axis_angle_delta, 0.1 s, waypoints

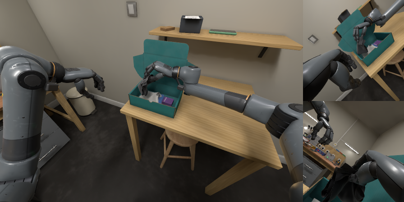R 662 23 947, 25 73 -64, 20 61 77, 0, tips 16 36 125, 24 52 125, 6 51 126, -13 48 121. L 509 231 966, 17 -12 -98, -81 55 -21, 31, tips 17 -23 123, 26 -71 125, 6 -71 125, -15 -71 121. Base. Head 0 42. Camera 134 0 1254, 74 0 -67, 0 -100 0

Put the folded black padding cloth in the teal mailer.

right position: 0.5 0.5 -2.0; rotation: -0.01 -1.00 0.00 0.5; thumb: 0.5 3.4 -1.6; index: -0.1 -1.8 -0.8; middle: 0.0 -1.2 -0.7; ring: 0.0 0.1 0.1
left position: 0.0 0.0 0.0; rotation: -0.05 -1.00 0.05 0.4; gripper: 3.1; thumb: 0.0 0.0 0.0; index: 0.0 0.0 0.0; middle: 0.0 0.1 0.0; ring: 0.0 0.1 0.0
base: 0.0 0.0 0.0
head: -0.1 0.0
